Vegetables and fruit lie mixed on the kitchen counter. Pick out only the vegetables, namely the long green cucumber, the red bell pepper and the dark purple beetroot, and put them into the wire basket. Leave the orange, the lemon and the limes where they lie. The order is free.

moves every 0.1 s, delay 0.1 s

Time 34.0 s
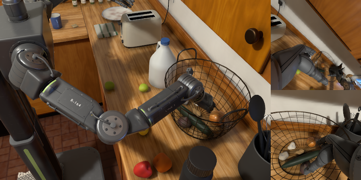C544 R565672408493587549597517485080t513490603i518588604m504589606r490590602l477585587e482640349 L490601493559523422435456438081t513510603i518411604m503411605r489410602l476412586e405618561

R462460465504513484500
R455468461502514487500
R449481459501514491500e455472449
R447494459500515494500e453464452
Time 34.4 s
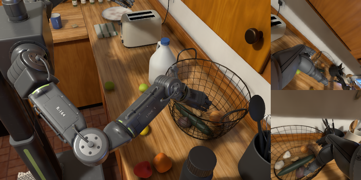C544 R553657395521583552595496468080t513489603i518589604m504590606r490590602l477585587e465635326 L490601492559523422435456438081t513510603i518411604m503411605r489410602l476412586e405618561

R447507459499515496500
R448517461499515498500
R450526462499514499500
R452532464499513500500
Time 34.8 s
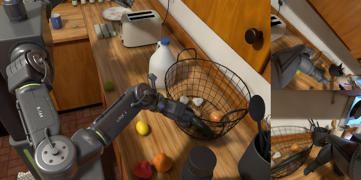C544 R536660381535582546587491452080t513489603i518589604m504590606r490590602l477585587e449619314 L490601492559523422435456438081t513510603i518411604m503411605r489410602l476412586e405618561

R454536465499513500500
R455538466499514501500
R455540467499514501500
R455540467499514501500
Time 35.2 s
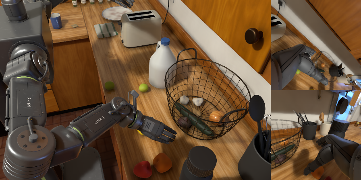C544 R521672369542582540578490438080t513489603i518589604m504590606r490590602l477585587e444606311 L490601492559523422435456438081t513510603i518411604m503411605r489410602l476412586e405618561

R455540469498514501500
R457538470498513502500
R461533474498512502500
R466527478498510502500
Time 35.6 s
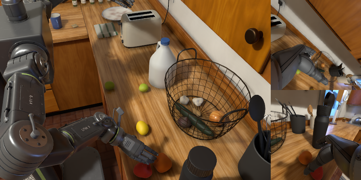C544 R506685358546583531568490427080t513489603i518589604m504590606r490590602l477585587e443605311 L490601492559523422435456438081t513510603i518411604m503411605r489410602l476412586e405618561

R472521483499509501500
R478516487499507501500
R486509492
R493504496
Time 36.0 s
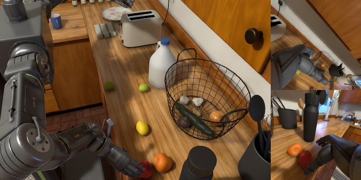C544 R498692353548584526561490421080t513489603i518589604m504590606r490590602l477585587e443607311 L490601492559523422435456438081t513510603i518411604m503411605r489410602l476412586e405618561

hold
hold
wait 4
R500500501
hold
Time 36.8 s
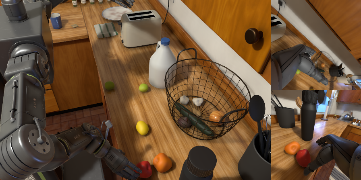C544 R497693352548584525560490420080t513489603i518589604m504590606r490590602l477585587e443607311 L490601492559523422435456438081t513510603i518411604m503411605r489410602l476412586e405618561

hold
R499499500
hold
hold
R505509502
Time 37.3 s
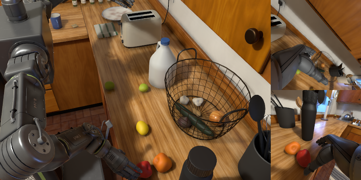C544 R497693352548584525560490420080t513489603i518589604m504590606r490590602l477585587e443607311 L490601492559523422435456438081t513510603i518411604m503411605r489410602l476412586e405618561

R513518504500501500500
R520529506
R523533507
R521532508500501500500
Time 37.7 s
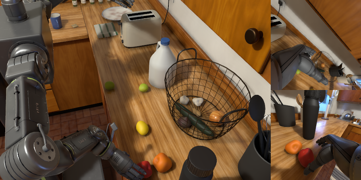C544 R503702354548584525559490420080t513489603i518589604m504590606r490590602l477585587e444618312 L490601492559523423435456438081t513510603i518411604m503411605r489410602l476412586e405618561

R517528508
R512522506
R509516505
R505509503
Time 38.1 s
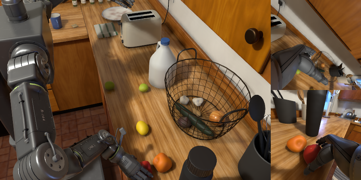C544 R508710356548584525559490420080t513489603i518589604m504590606r490590602l477585587e445629314 L490601492559523423435456438081t513510603i518411604m503411605r489410602l476412586e405618561

hold
hold
Rt500504501i500495501m500497499r500497500l500497502
Rt500506501i500493501m500495499r500495500l500495503
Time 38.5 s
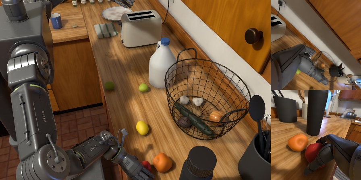C544 R509712356548584525558490419080t513490603i518588605m504589605r490590602l477585587e446631314 L490601492559523422435456438081t513510603i518411604m503411605r489410602l476412586e405618561

Rt500506501m500496500
Ri500495500m500494500r500496500l500496502
Ri500495500m500494500r500496500l500495502
Ri500501500r500495500l500495502
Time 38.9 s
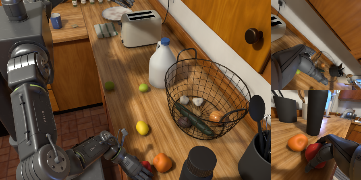C544 R509711356548584524558490419074t513495604i518581605m504583605r490584602l477579590e446631314 L490601492559523423435456438081t513510603i518411604m503411605r489410602l476412586e405618561

Ri500502500m500495500r500496500l500495501
Rt500501500m500494500r500495500l500495500
Rt500502499r500495500l500496500
Rt500504500m499499500r500495500l500496500
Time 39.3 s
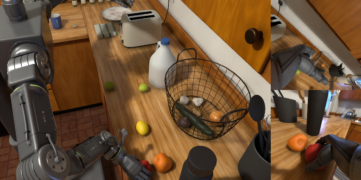C544 R509711356548584524558490419069t513497605i518582605m504576605r490578602l477571592e446631314 L490601492559523422435456438081t513510603i518411604m503411605r489410602l476412586e405618561

Rt500504500r500495500l500495500
Rt500504500r500495500l500495500
Rt500504500m500501500r500495500l500495500
Rt500504500r500495500l500495500
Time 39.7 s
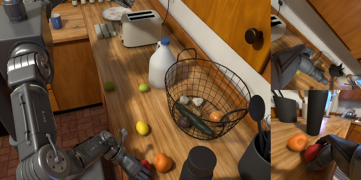C544 R509711356548584524558490419065t513502605i518582605m503576605r490573602l477566592e446631314 L490601492559523422435456438081t513510603i518411604m503411605r489410602l476412586e405618561

Rt500504500r500495500l500495500
Rt500504500r500495500l500495500
R499500500t500503500i500498500m500499500r500505500l499508501
Rt500510500i500494501m500497500l500514500
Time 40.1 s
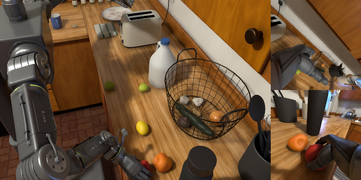C544 R509711356548584524558490419062t513504605i518582605m503577605r490569602l477562592e446631314 L490601492559523422435456438081t513510603i518411604m503411605r489410602l476412586e405618561

Rt500517499i500491501m500495500
Rt500517499i500491501m500494500r500501500
Rt500517498i500490500m500491499r500498500l500500499
Rt500517498l500498500
Ri499490500m501491499r500498500l500498500
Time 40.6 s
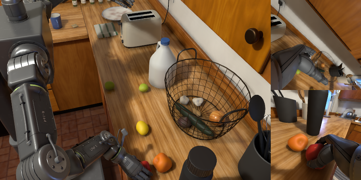C544 R509712356548584524558490419057t513508605i518578606m503576605r490573602l477575592e446631314 L490601492559523422435456438081t513510603i518411604m503411605r489410602l476412586e405618561

Rr500498500
Rr500498500
hold
R499498500m500492500r500498500
R499490500
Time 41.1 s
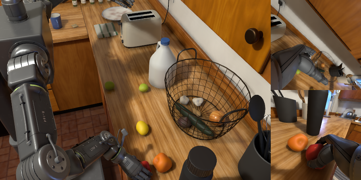C544 R509712356548584524558490419055t513508605i517577605m503575605r490570602l477573592e446631314 L490601492559523422435456438081t513510603i518411604m503411605r489410602l476412586e405618561

R500479501500499500500
R502465504501498500500
R504455507501496500500
R508449511502493500500t501517498r500501500
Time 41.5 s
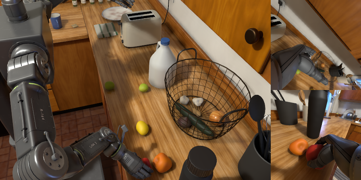C544 R510704357548584525559490420055t513508605i517577605m503575605r490569602l477573592e446626313 L490601492559523422435456438081t513510603i518411604m503411605r489410602l476412586e405618561

R511447514502491501500
R513451515502490501500
R514458516502490501500
R512467514502490501500r500499500
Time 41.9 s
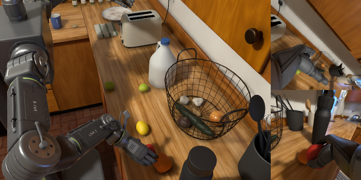C544 R514685362543584533568493427055t513508605i517577605m503575605r490570602l477573592e444612311 L490601492559523422435456438081t513510603i518411604m503411605r489410602l476412586e405618561

R510474512502492501500
R506483508501495500500
hold
hold
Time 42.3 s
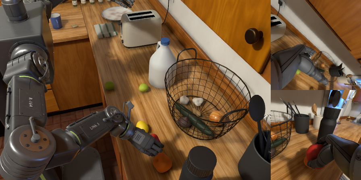C544 R517679366540584537573495432055t513508605i517577605m503575605r490570602l477573592e444608311 L490601492559523422435456438081t513510603i518411604m503411605r489410602l476412586e405618561

hold
hold
R506490505501498501500
R513480511502496502500
R523468518504494503500
